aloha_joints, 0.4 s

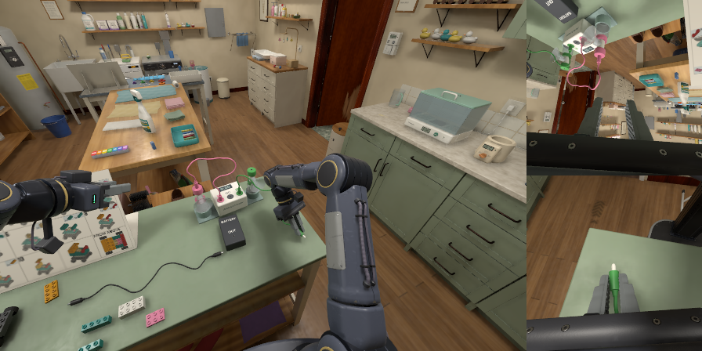R joints 7 52 4 75 -35 92 -9, 451 -301 44, -56 -24 -79, -39 92 0, 12. L joints 20 -2 21 104 22 33 -52, 516 192 351, 71 -42 -56, 51 86 0, 31. Torso joints 527. Base. Camera 54 -27 692, 73 -24 -64, -32 -95 0
[0.349, -0.032, 0.366, 1.813, 0.386, 0.571, -0.910, 0.28, 0.119, 0.913, 0.062, 1.302, -0.609, 1.606, -0.150, 0.11, 0.527, 0.000, 0.000, 0.000]

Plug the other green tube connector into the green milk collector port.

[0.349, -0.032, 0.365, 1.814, 0.387, 0.570, -0.912, 0.28, 0.021, 0.829, 0.118, 1.204, -0.564, 1.790, -0.129, 0.00, 0.528, 0.000, 0.000, 0.000]
